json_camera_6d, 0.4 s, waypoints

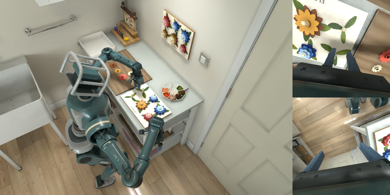R 52 262 1265, -3 62 79, -40 -73 56, 110. L -71 -85 1648, -2 62 78, -63 -62 48, 34. Base. Camera 1335, 2 -62 -78
{"right": {"position": [0.052, 0.262, 1.265], "rotation": [-0.917, 0.300, -0.265, -0.399, -0.728, 0.558], "gripper": 0.110}, "left": {"position": [-0.071, -0.085, 1.648], "rotation": [-0.780, 0.479, -0.403, -0.626, -0.617, 0.477], "gripper": 0.034}, "base": [0.000, 0.000, 0.000]}

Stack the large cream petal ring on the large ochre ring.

{"right": {"position": [0.052, 0.262, 1.265], "rotation": [-0.917, 0.300, -0.264, -0.399, -0.727, 0.559], "gripper": 0.110}, "left": {"position": [-0.111, -0.188, 1.742], "rotation": [-0.793, 0.464, -0.396, -0.609, -0.628, 0.484], "gripper": 0.034}, "base": [0.000, 0.000, 0.000]}
